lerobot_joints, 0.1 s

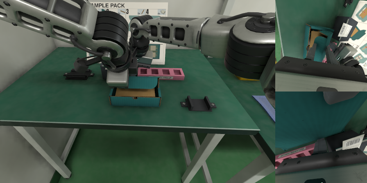R joints 99 -1 -109 45 -70 69 47, 602 21 42, 18 17 -97, 4 98 18, 0. L joints 130 17 -124 111 -97 57 3, 485 45 109, 57 -2 -82, 82 -2 57, 32. Torso joints 256. Base. Head 0 40. Camera 125 0 359, 77 0 -64, 0 -100 0
{"right_j1.pos": 99.2, "right_j2.pos": -1.0, "right_j3.pos": -108.8, "right_j4.pos": 45.3, "right_j5.pos": -70.2, "right_j6.pos": 69.2, "right_j7.pos": 46.8, "right_grip.pos": 0, "left_j1.pos": 130.1, "left_j2.pos": 16.8, "left_j3.pos": -124.0, "left_j4.pos": 110.9, "left_j5.pos": -97.2, "left_j6.pos": 56.7, "left_j7.pos": 3.2, "left_grip.pos": 29, "t1.pos": 255.9, "forward.pos": 0.0, "left.pos": 0.0, "turn_left.pos": 0.0, "pan.pos": 0.1, "tilt.pos": 40.1}

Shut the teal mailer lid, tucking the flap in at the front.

{"right_j1.pos": 99.1, "right_j2.pos": -1.1, "right_j3.pos": -108.8, "right_j4.pos": 45.2, "right_j5.pos": -70.1, "right_j6.pos": 69.3, "right_j7.pos": 46.7, "right_grip.pos": 0, "left_j1.pos": 128.3, "left_j2.pos": 16.1, "left_j3.pos": -125.1, "left_j4.pos": 110.7, "left_j5.pos": -100.0, "left_j6.pos": 55.9, "left_j7.pos": 5.2, "left_grip.pos": 29, "t1.pos": 255.7, "forward.pos": 0.1, "left.pos": 0.0, "turn_left.pos": 0.0, "pan.pos": 0.1, "tilt.pos": 40.1}
